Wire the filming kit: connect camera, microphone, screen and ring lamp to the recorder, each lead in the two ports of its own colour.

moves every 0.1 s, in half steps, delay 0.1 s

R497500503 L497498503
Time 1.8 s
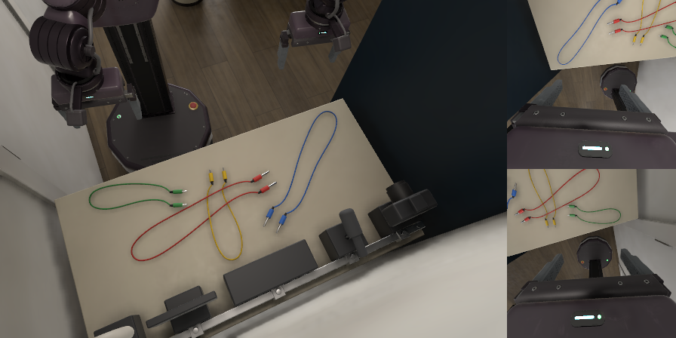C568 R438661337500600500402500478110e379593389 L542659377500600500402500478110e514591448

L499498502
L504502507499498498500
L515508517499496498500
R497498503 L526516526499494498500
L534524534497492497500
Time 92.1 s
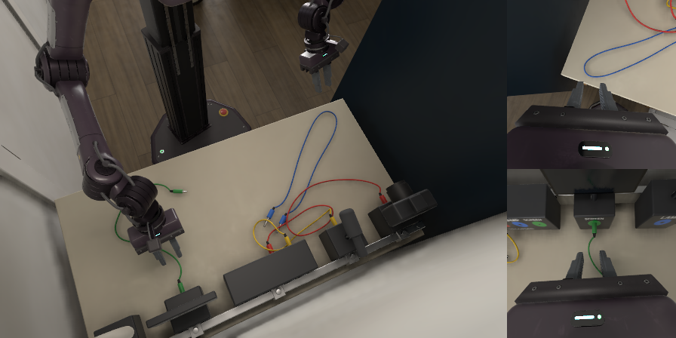C568 R467721278525586456413500450030e404669374 L570721405532587461422500437030e582627498

R498506559502464499500
R496506559500464500500
R496506561500464500500
R497506563500464500500
R497506563500464500500
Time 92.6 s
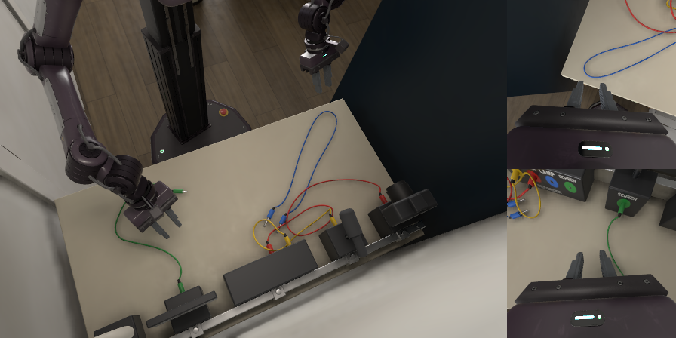C568 R466723295538586467435500424030e395666381 L570721404532587461422500437030e582627497

R496506561500464500500
R496506561500464500500
R494506562500464500500
R494506562500464500500
R494506562500464500500
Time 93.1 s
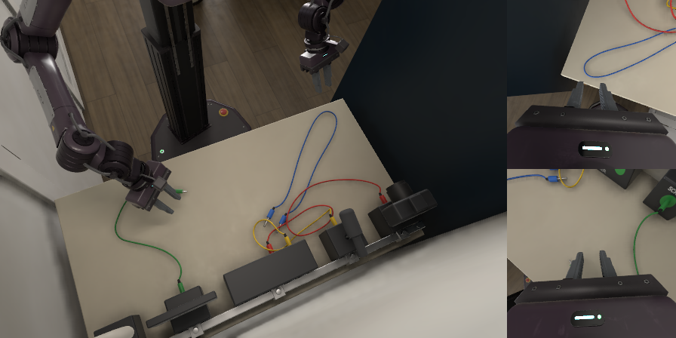C568 R465725312547586482466499406030e387661385 L570721405532587461422500437030e582627497

R495510555500464500500
R496518545502468501500
R498524530502476501500
R498524515500482500500
R498516507
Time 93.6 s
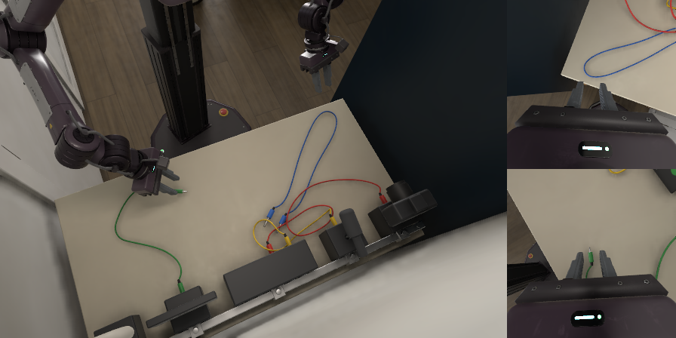C568 R464729325550587498496500400030e384658384 L570721405532587461422500437030e582627497

hold
hold
hold
hold
hold
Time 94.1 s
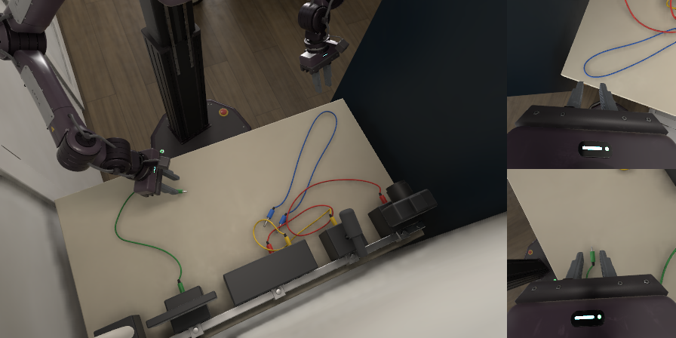C568 R464731326550587500499500400030e384658384 L570721405532587461422500437030e582627497

hold
hold
R500498500
hold
R498500501
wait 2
R498516501
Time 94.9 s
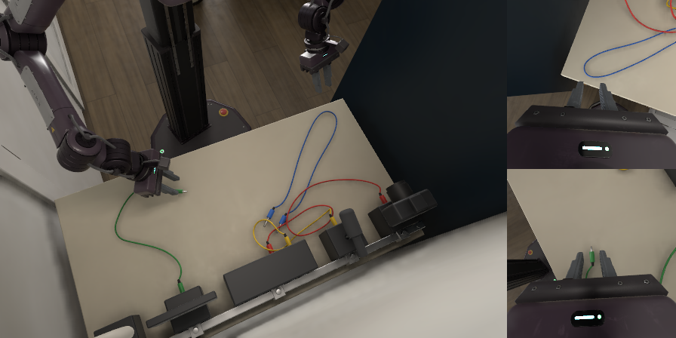C568 R464731326550587500499500400030e384658383 L570721405532587461422500437030e582627497

R496534501500498500500
R496540501
R497538503
R498528501
R498520501
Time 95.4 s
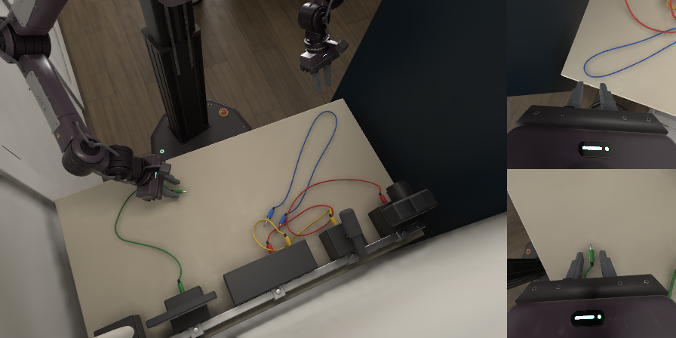C568 R464739326550587500500500400030e386660383 L570721405532587461422500437030e582627497

R499510502
hold
hold
R498498501500500500470
hold
hold
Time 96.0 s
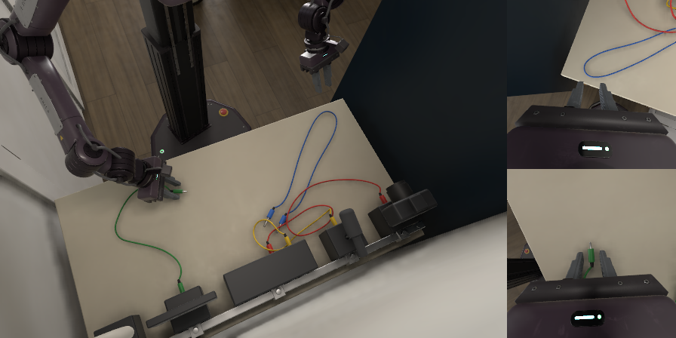C568 R464742326550587500500500400030e386660383 L570721405532587461422500437030e582627497

hold
hold
hold
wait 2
R500480500500502500500
R500458500500506500500e495496512
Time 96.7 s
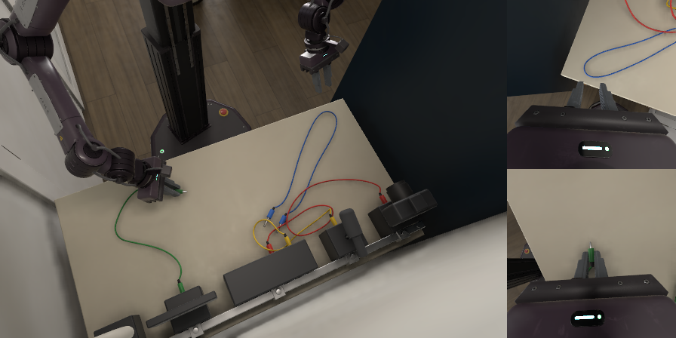C568 R464742326550587500500500400010e386660383 L570721405532587461422500437030e582627497

R501444496500518500500
R507440490499528498500
R521454480500532500500
R534472466500536500500
R546488456500538500500
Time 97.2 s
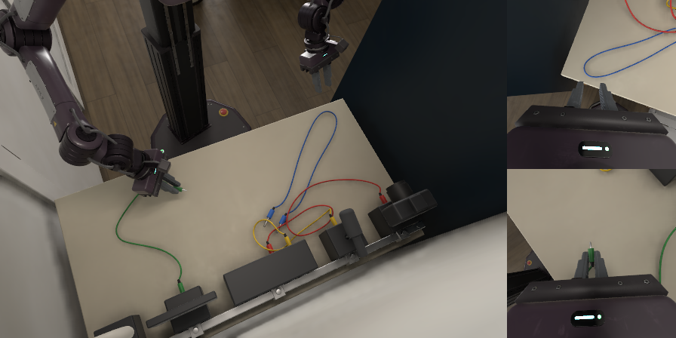C568 R466729323549587490481500402010e386660388 L570721405532587461422500437030e582627497

R551496451500536500500
R551498451500536500500
R551498452498536499500
R549498453498536499500
R547496452500536500500
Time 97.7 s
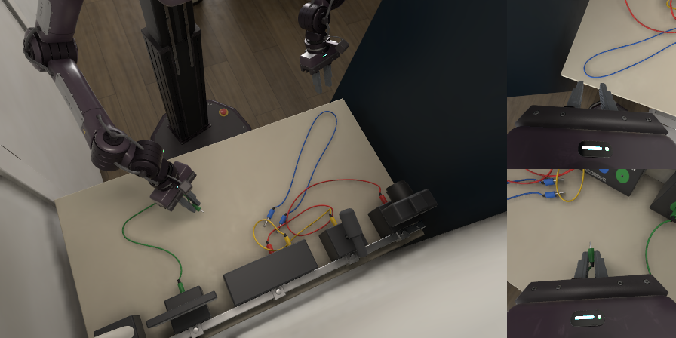C568 R480728309543587474448500415010e398668385 L570721404532587461422500437030e582627497

R549496451500536500500
R551498451498538501500
R547502452498538501500
R544504450500536500500
R537514446500534500500
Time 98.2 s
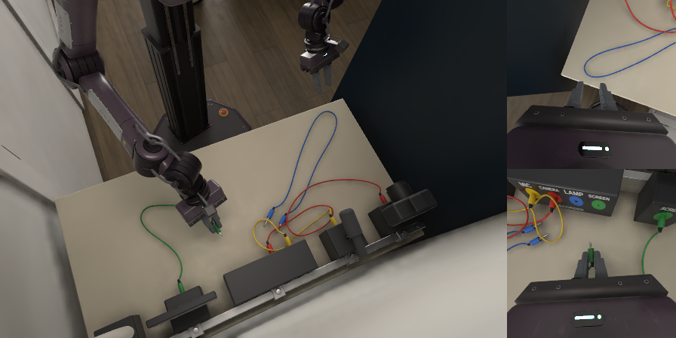C568 R494728295531587460421500439010e412673378 L570721405532587461422500437030e582627497

R529522446498530499500
R519518451498522499500
R513510459500512500500
R508502477
hold
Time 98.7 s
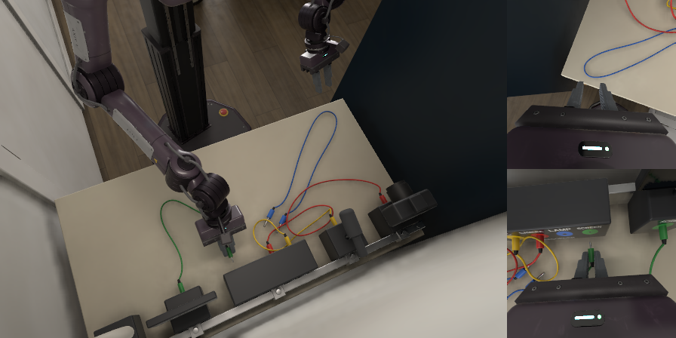C568 R502732281520587454409500459010e424673367 L570721405532587461422500437030e582627498

hold
R497500503
hold
hold
hold
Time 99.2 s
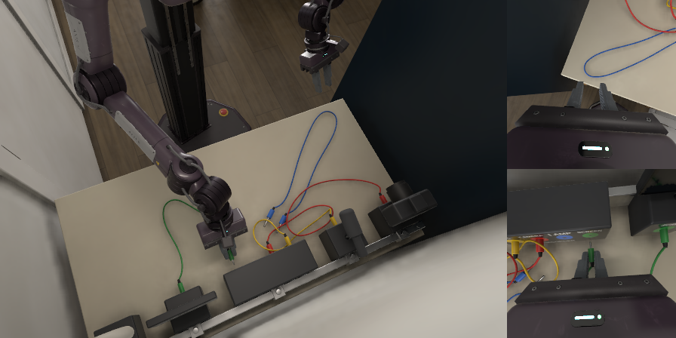C568 R503732280520587454409500459010e425673366 L570721405532587461422500437030e582627498

R499500496500502500500
R500500492
R501500489
R503498489
R505498488
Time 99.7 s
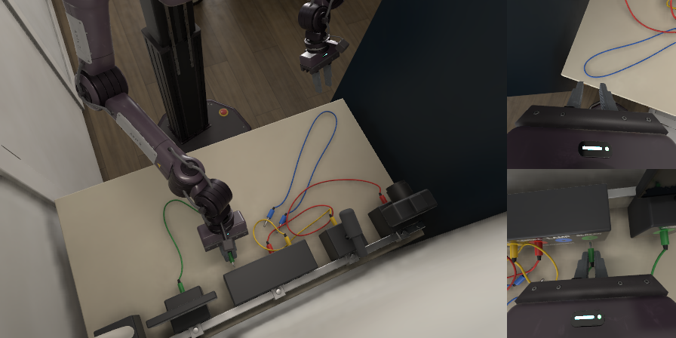C568 R503733278520587454408500460010e427672364 L570721405532587461422500437030e582627498

R504498491
R501498496
hold
hold
R503498489
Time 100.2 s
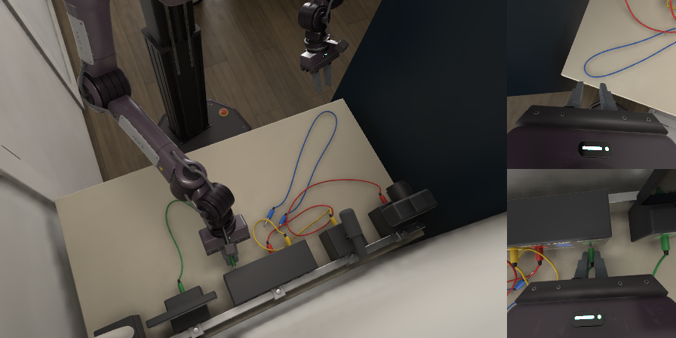C568 R504732276520587454408500460010e428672363 L570721405532587461422500437030e582627498

R507496479
R509494474
R509494473
R509494473
hold
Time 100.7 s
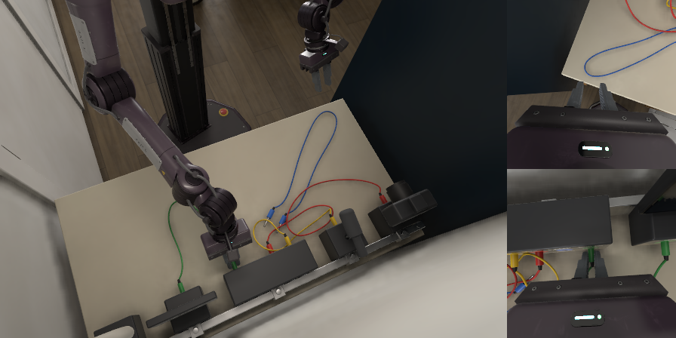C568 R505732274519588456408499460010e432671361 L570721405532586461422500437030e582627497

hold
hold
R502496491
R498498499
R498498501
R498498501
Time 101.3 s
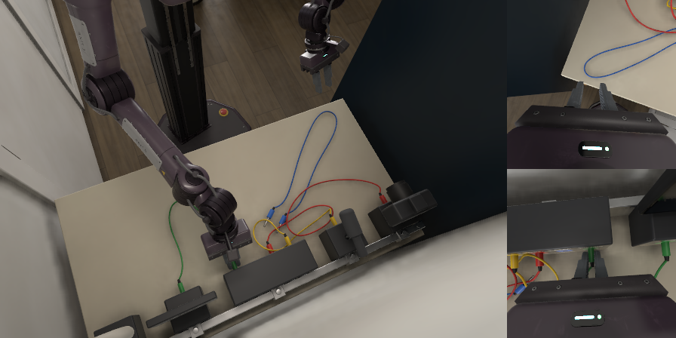C568 R505732274519587455408500460010e431671361 L571721404532587461422500437030e582627497

hold
hold
R498498501498500499520
hold
hold
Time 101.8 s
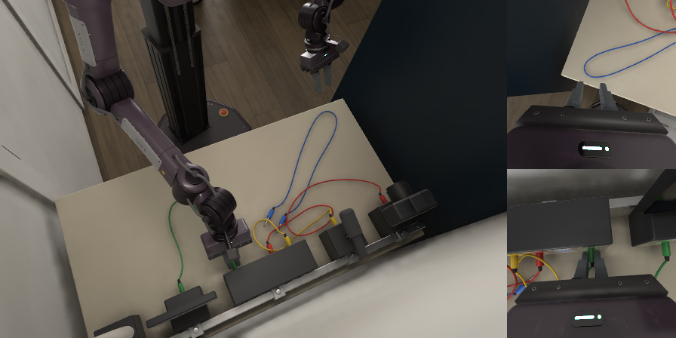C568 R505732274520587454408500460010e430672362 L570721405532587461422500437030e582627498

hold
hold
hold
hold
hold
R492486515
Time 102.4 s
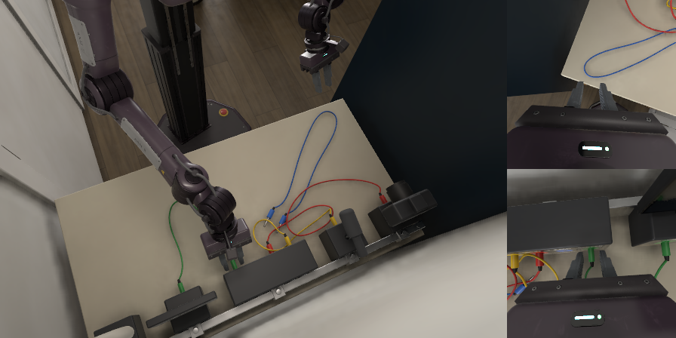C568 R505732274520586454408500460030e430672362 L570721405532587461422500437030e582627498

R484472532
R475458553
R475450567502504499500
R496462568504516501500
R522482562505528503500
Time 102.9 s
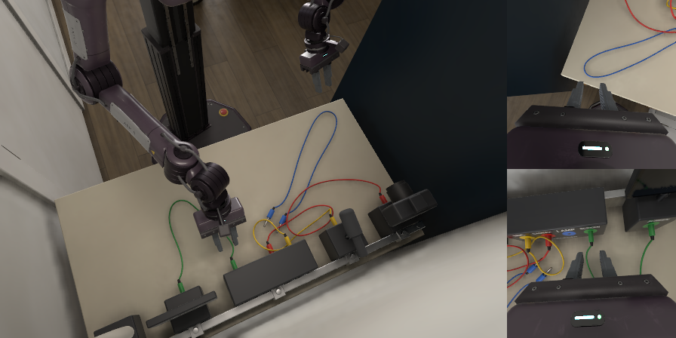C568 R501723286519587454407500463030e422673370 L570721405532587461422500437030e582627498

R538498554507536502500
R542506546509536502500
R542508544509536502500
R542508544506536500500
R542506544506536500500
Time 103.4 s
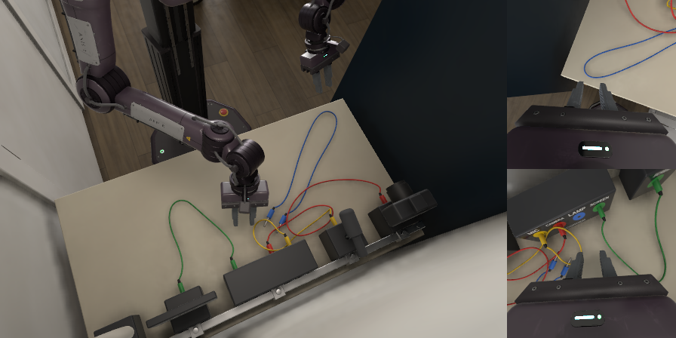C568 R512723300502590457400500496030e428672364 L571721404532587461422500437030e582627497

R542506546508536498500
R544506546508536498500
R543508544508534498500
R541514534508534498500
R538520523506532498500
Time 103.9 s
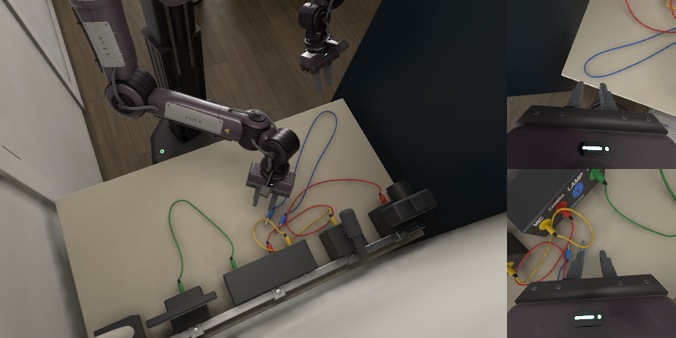C568 R525726312489593465405500530030e444670360 L571721405532587461422500437030e582627498

R528524505504524499500
R518524489501516498500
R507514490
R499504496
hold
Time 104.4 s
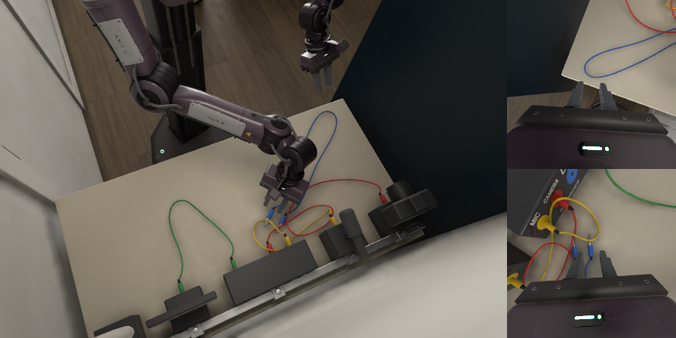C568 R531731312484594469411500546030e457668362 L571721405532587461422500437030e582627498

hold
hold
hold
R499516496
R498534492502500499500
R498540494
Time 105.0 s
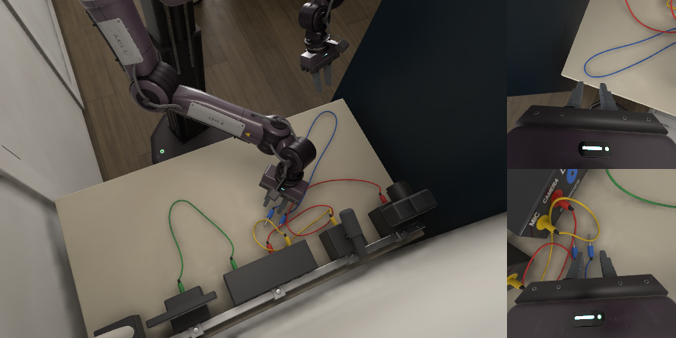C568 R531733312484594469411500546030e458668363 L570721405532587461422500437030e582627498

R498536494
R498528499
R496520499
R496510501
hold
